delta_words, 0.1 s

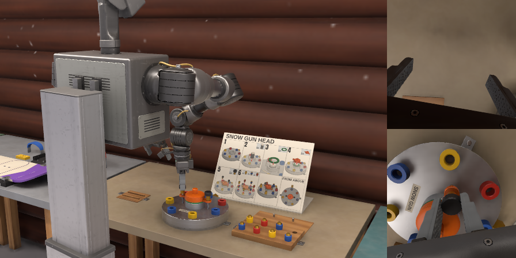R -49 669 1787, 0 100 0, -10 0 99, 27. L -162 615 2050, 29 88 37, 79 0 -62, 110. Base. Camera 788, 0 23 97, 100 1 0

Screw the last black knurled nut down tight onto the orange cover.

R left 1 near 1 cw 29 close 9 L right 0 B500500500
